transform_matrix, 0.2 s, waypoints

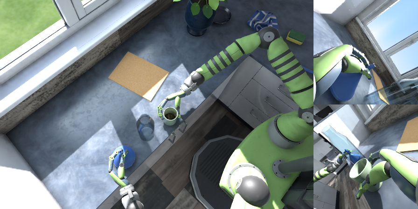R 529 203 46, -57 75 -34, 80 60 0, 81, tips 14 -9 144, 23 86 144, 6 89 144. L 561 497 97, 54 -84 -1, -84 -54 -2, 9, tips 15 -30 147, 23 -55 144, 6 -54 144. Camera 331 520 1138, 26 -27 -93, -71 -71 1
right matrix: -0.207 0.797 -0.568 0.529 0.273 0.605 0.748 0.203 0.940 0.000 -0.342 0.046; gripper: 0.081; thumb: 0.014 -0.009 0.144; index: 0.023 0.086 0.144; middle: 0.006 0.089 0.144
left matrix: -0.007 -0.839 0.544 0.561 -0.021 -0.544 -0.839 0.497 1.000 -0.017 -0.014 0.097; gripper: 0.009; thumb: 0.015 -0.030 0.147; index: 0.023 -0.055 0.144; middle: 0.006 -0.054 0.144

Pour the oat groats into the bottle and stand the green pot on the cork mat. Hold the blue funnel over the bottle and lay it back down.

right matrix: -0.204 0.802 -0.562 0.529 0.275 0.598 0.753 0.203 0.940 -0.001 -0.342 0.066; gripper: 0.066; thumb: 0.015 -0.001 0.146; index: 0.022 0.078 0.143; middle: 0.006 0.085 0.143
left matrix: -0.044 -0.837 0.546 0.561 -0.131 -0.537 -0.833 0.496 0.990 -0.109 -0.086 0.114; gripper: 0.000; thumb: 0.016 -0.038 0.147; index: 0.021 -0.046 0.140; middle: 0.005 -0.049 0.142
